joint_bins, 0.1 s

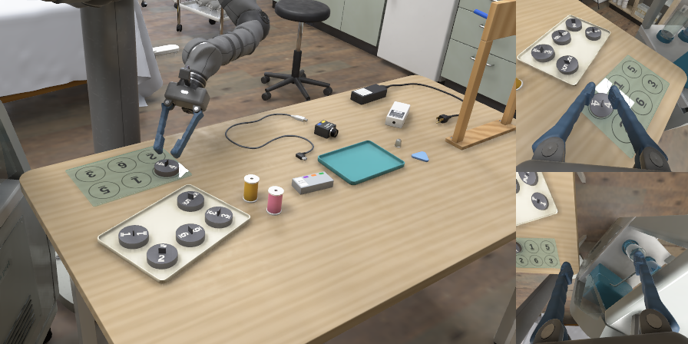R joints 84 3 77 87 50 129 45, 441 -615 278, 0 0 -100, 0 -100 0, 124. L joints 41 15 -73 98 51 -54 23, 475 -180 70, 30 -70 -64, -92 -39 0, 28. Camera 1366 -908 739, -54 65 -53, 74 67 7

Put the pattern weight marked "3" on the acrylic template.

128 128 128 128 128 128 128 255 134 122 130 114 134 129 125 58
